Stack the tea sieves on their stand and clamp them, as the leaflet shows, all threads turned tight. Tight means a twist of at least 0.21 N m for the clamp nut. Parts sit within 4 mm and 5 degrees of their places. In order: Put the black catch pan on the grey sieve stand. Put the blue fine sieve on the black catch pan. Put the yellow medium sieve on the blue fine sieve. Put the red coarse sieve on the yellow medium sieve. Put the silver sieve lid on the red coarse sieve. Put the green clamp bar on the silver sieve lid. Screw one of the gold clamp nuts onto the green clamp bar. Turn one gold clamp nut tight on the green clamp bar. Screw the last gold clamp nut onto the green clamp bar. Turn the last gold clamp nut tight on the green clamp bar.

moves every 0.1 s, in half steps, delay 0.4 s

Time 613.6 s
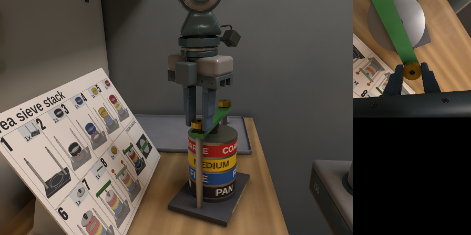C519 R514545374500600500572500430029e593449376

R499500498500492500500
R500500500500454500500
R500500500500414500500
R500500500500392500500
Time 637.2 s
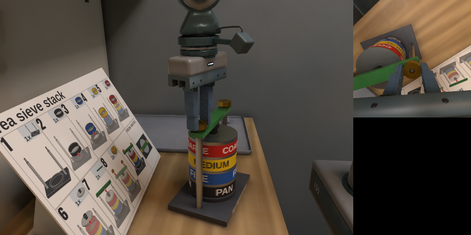C519 R514545374500600500434500425029e593449376

R501502502500608500500
R501502502500610500500
R501502502500610500500
R501502502499610498500
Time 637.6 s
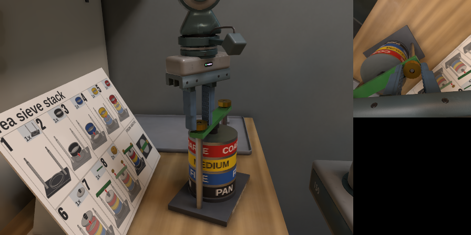C519 R514545374500600500410500456029e593449376

R501502502499608498500
R501502502501608497500
R501502502501610497500
R501502502499610498500
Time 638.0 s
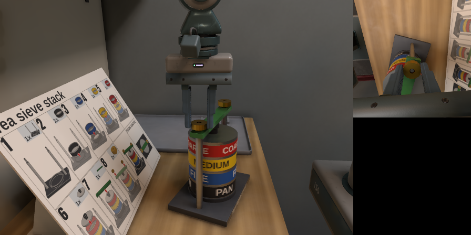C519 R514545374500600500405500532029e593449376

R501502502500608500500
R501502502499608498500
R501502502499610498500
R501502502499610498500
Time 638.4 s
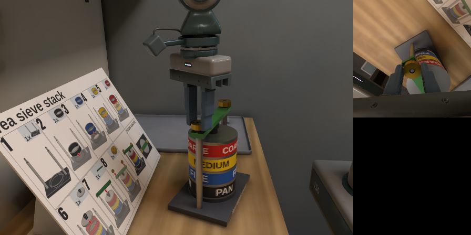C519 R514545374500600500456500590029e593449375

R501502502500608500500
R501502502500608500500
R501502502499610498500
R501502502499610498500
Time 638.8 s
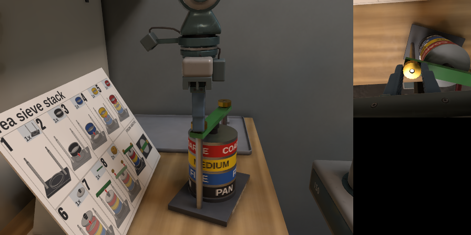C519 R514545374500600500533500595029e593449375

R501502502499608498500
R501502502502608499500
R501502502502608499500
R501502502499610498500
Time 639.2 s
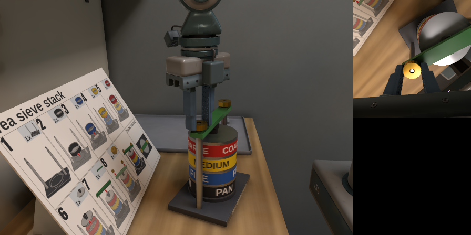C519 R514545374500600499590500544029e593449375

R502502499500602500500
R500500500500566500500
R500500500
hold
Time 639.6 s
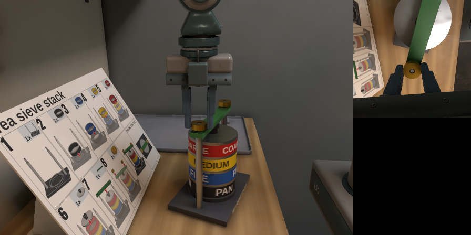C519 R514545375500600500595500468029e593449375

R500500500500502500500
hold
hold
R500500500500502500515
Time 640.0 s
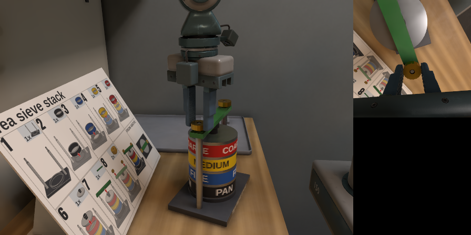C519 R514545374500600500575500434029e593449375

hold
hold
hold
hold
hold
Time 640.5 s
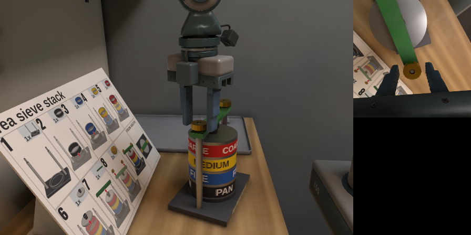C519 R514545374500600500575500434044e593449375

R500480500
R500464500
R501466495
R502478485
R510480466
R521476450500498500540
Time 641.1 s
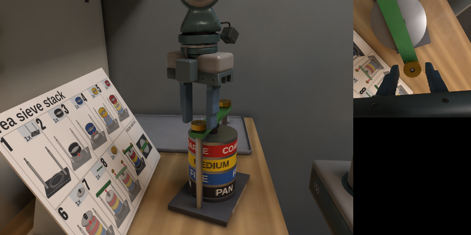C519 R514542374500600500575500434044e595449374

R530470433500500500540
R534466421500500500540
R532466422500500500526
R529472429
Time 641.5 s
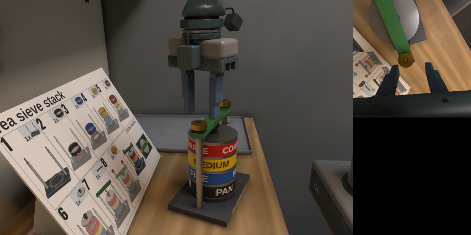C519 R516537368500600500575500434054e598448373

R521478445499500498500
R514486461
R508492479
R504496488
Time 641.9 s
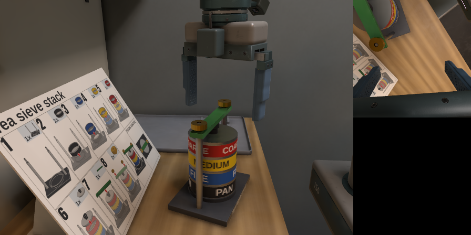C519 R523530352499600500575501434110e605448372

hold
hold
hold
hold
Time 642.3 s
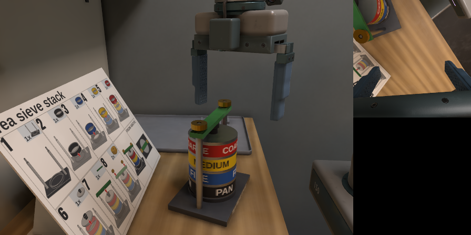C519 R525528346500600500575500434110e606448371

hold
hold
hold
hold
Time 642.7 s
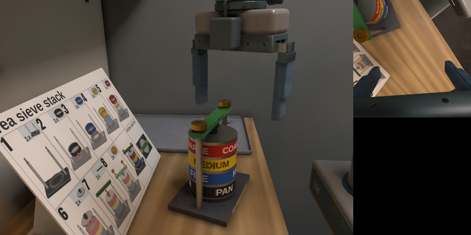C519 R525528346500600500575500434110e606448371

hold
hold
hold
hold
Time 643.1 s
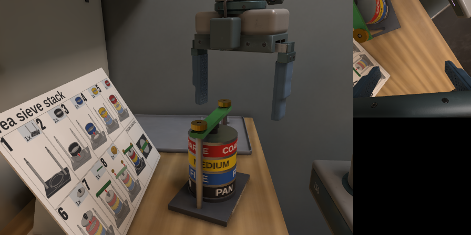C519 R525528346500600500575500434110e606448371

done
